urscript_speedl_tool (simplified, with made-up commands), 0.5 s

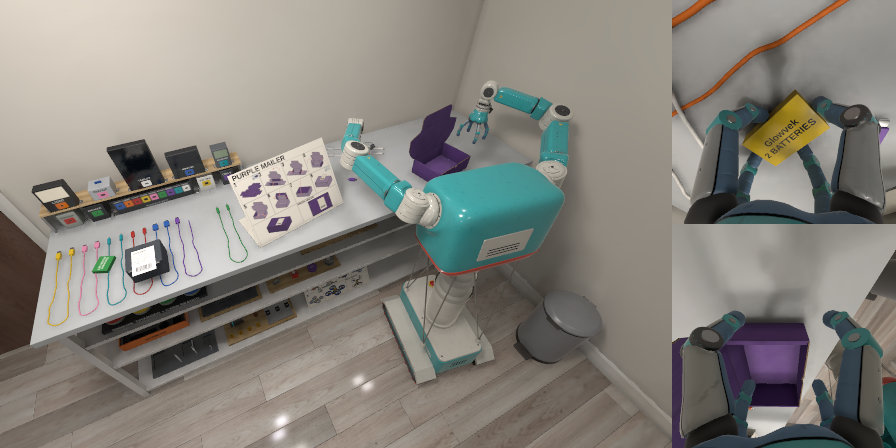R 649 821 1357, -9 99 -7, -9 -8 -99, 107, tips 0 -60 123, 60 0 124, 0 60 124, -61 0 124. L 83 959 1312, -1 100 -1, 69 0 -72, 80, tips 0 48 123, 31 0 123, 0 -45 123, -30 0 123. Base. Camera 973, 0 73 69, 100 0 0

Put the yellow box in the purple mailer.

right: speedl(in_tool([0.000, 0.000, 0.000, 0.00, 0.00, 0.00]), a=5)
right: rq_move(38)
right: set_thumb([0.000, 0.000, 0.000])
right: set_index([0.000, 0.000, 0.000])
right: set_middle([0.000, 0.000, 0.000])
right: set_ring([0.000, 0.000, 0.000])
left: speedl(in_tool([0.000, 0.002, -0.001, 0.00, 0.00, 0.00]), a=5)
left: rq_move(135)
left: set_thumb([0.000, -0.028, -0.004])
left: set_index([-0.028, 0.000, -0.012])
left: set_middle([0.000, 0.038, -0.006])
left: set_ring([0.032, 0.000, -0.013])
set_base([0.000, 0.000, 0.000])
